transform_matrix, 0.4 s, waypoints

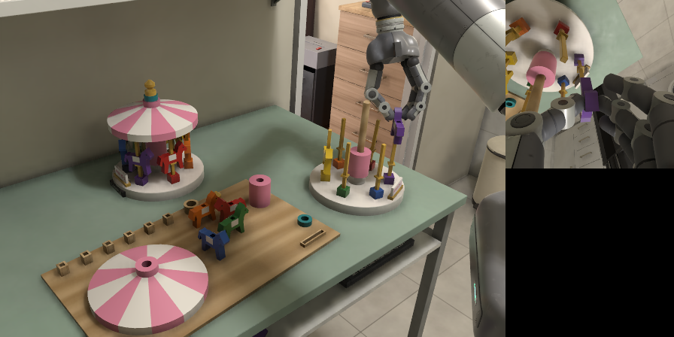R 307 -506 202, -25 24 -94, -94 -31 16, 11, tips 0 -18 176, 30 25 178, 0 17 180, -30 25 178. Base. Camera 273 569 635, 29 -82 -50, -94 -34 1
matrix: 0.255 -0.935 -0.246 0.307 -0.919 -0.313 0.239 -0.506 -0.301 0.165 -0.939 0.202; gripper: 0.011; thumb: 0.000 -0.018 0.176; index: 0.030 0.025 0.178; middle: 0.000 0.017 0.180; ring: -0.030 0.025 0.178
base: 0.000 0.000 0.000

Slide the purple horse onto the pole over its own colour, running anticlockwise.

matrix: 0.248 -0.948 -0.201 0.308 -0.923 -0.294 0.248 -0.505 -0.294 0.124 -0.948 0.170; gripper: 0.000; thumb: 0.000 -0.012 0.173; middle: 0.000 0.008 0.177; ring: -0.030 0.026 0.178
base: 0.000 0.000 0.001
